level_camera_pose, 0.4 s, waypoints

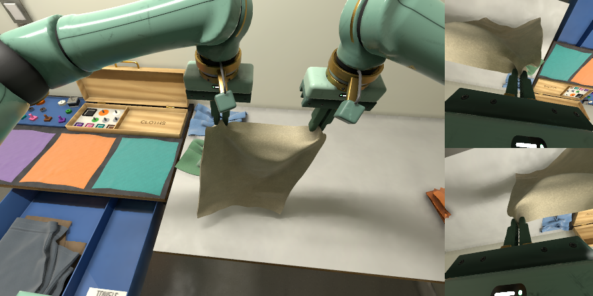R 191 290 317, 1 98 19, -100 -1 9, 4. L -2 292 338, 3 99 16, -99 1 11, 7. Base. Head 7 49. Camera 1458, 0 75 66, 100 0 0
R548572329501598519400499509004 L499573334503599516401501511007 B500500500 E500500

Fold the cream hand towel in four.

R557569331502598518401500511001 L508569337503599517401501511008
